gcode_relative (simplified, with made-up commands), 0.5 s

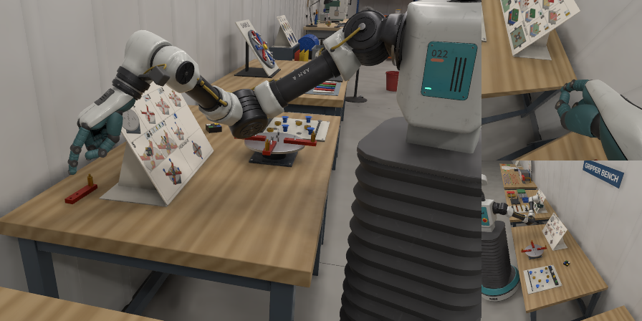R 514 -511 1029, 1 0 -100, 90 -44 1, 0, tips 33 78 95, 29 110 121, 5 40 64, -10 37 59, -22 37 54. Base. Camera 1005 116 1327, -78 -51 -36, -55 84 1

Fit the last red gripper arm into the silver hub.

G91 G1 X0.0 Y0.7 Z-46.3 A-0.1 B0.1 C0.0 S0.0
